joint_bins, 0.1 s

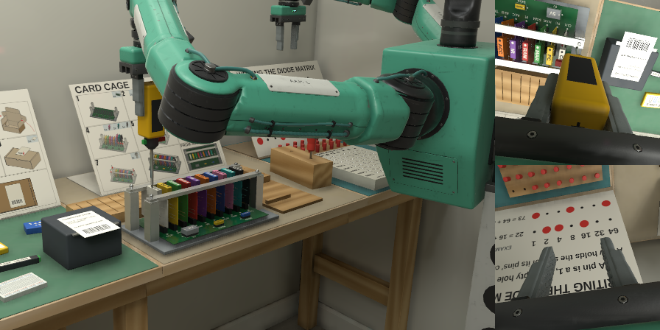R joints 122 41 -111 68 -68 100 -143, 683 -361 347, 0 -1 -100, 21 98 -1, 50. L joints 107 69 -84 105 -78 109 -154, 514 418 293, 1 -1 -100, 21 98 -1, 42. Torso joints 567. Base. Camera -333 1298 549, 54 -79 -29, -82 -58 3

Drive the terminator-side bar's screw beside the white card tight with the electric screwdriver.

128 128 128 128 128 128 128 117 128 128 128 128 128 128 128 74 128 128 128 128
